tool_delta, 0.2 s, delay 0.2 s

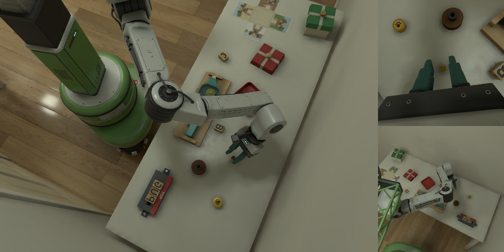R 80 1105 273, -49 82 -30, -53 -1 85, 33. Base. Camera 1165, -7 94 33, 100 7 0

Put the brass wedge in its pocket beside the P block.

R496499508501499499500 B500500500
